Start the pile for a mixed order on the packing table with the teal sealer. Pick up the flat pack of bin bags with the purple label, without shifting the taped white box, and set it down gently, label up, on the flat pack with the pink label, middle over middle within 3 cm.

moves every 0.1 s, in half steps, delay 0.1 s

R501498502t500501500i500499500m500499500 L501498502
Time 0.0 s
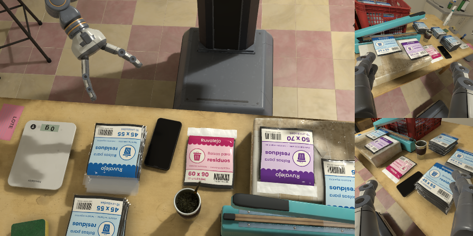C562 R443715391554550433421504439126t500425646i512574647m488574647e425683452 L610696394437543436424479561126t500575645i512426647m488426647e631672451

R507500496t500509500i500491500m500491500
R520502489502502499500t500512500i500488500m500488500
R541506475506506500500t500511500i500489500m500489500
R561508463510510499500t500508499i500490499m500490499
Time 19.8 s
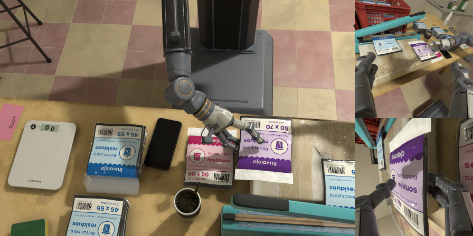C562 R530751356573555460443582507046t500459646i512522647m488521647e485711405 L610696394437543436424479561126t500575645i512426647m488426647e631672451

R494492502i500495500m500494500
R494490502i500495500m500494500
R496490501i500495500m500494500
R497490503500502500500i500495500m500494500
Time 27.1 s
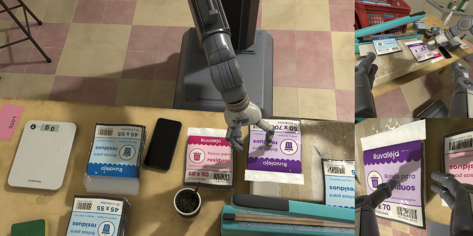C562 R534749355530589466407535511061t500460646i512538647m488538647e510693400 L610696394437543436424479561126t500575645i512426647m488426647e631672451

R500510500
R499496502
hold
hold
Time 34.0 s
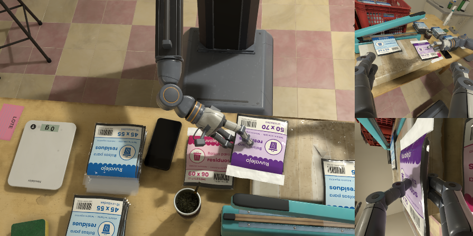C562 R528749356582539459459591505007t500488645i512512646m488511646e478718405 L610696394437543436424479561126t500575645i512426647m488426647e631672451

R501488502t500508497i500493498m500494498
R501486502t500512495i500490497m500491497
R501484502i500491497
R498484501t500507497
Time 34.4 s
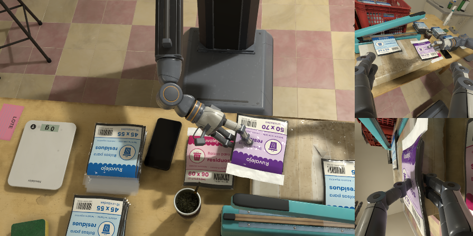C562 R529747356582539459459591504000t500492644i512509646m488508645e478716405 L610696394437543436424479561126t500575645i512426647m488426647e631672451

Rt500504499i500496499m500495499
R499494502t500502499i500497499m500497499
Rt500501500i500498500m500498500
Rt500501500i500498500
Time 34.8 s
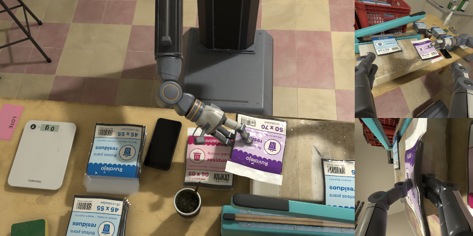C562 R528746356582539459459591505000t500492644i512509646m488508646e478715405 L610696394437543436424479561126t500575645i512426647m488426647e631672451

Rt500500501i500499500m500499500
hold
hold
hold
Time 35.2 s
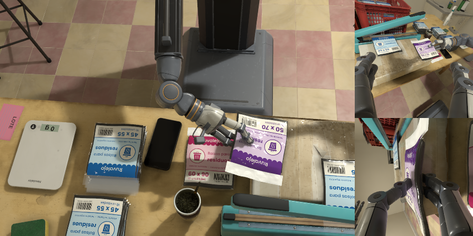C562 R528746356582539459459591505002t500490646i512510647m488509647e478715405 L610696394437543436424479561126t500575645i512426647m488426647e631672451

hold
hold
R498488501t500502499i500498499m500498499
R498480501t500506497i500495498m500495498
R498474501499500502500t500509496i500493497m500493497
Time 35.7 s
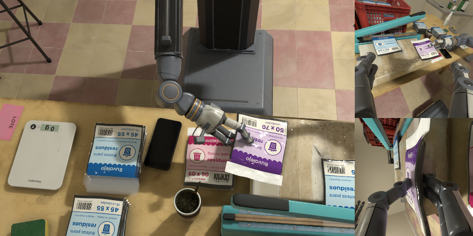C562 R528744356582539459459591505002t500490645i512509647m488509646e478714405 L610696394437543436424479561126t500575645i512426647m488426647e631672451

R497470503499500504500i500493497
R490456503502498506500
R482442503502498508500
R467428500502498514500
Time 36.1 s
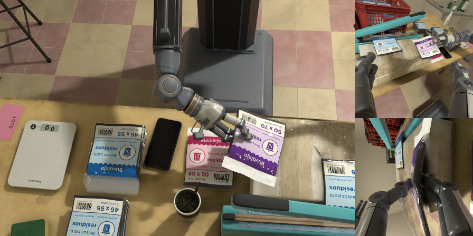C562 R526737356581543460455589505000t500492644i512508646m488508646e478705405 L610696394437543436424479561126t500575645i512426647m488426647e631672451

R453424502500498516500
R439430504502498516500
R435444505502498514500
R445460504501498510500
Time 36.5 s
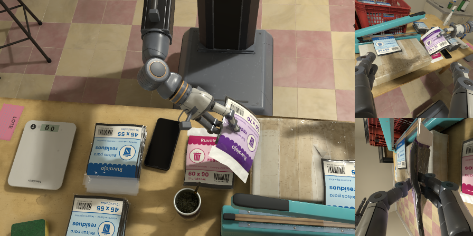C562 R515724357576552461445584505000t500492644i512508646m488508646e471690405 L610696394437543436424479561126t500575645i512426647m488426647e631672451

R461476502502498506500
R480488501
hold
hold
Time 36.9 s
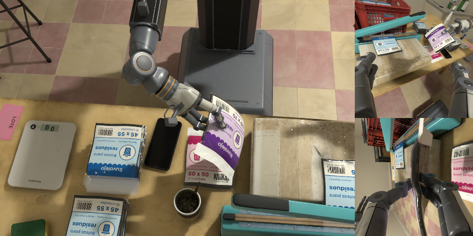C562 R510721357575554462443582505000t500492644i512508646m488508646e467686404 L610696394437543436424479561126t500575645i512426647m488426647e631672451

hold
hold
hold
hold
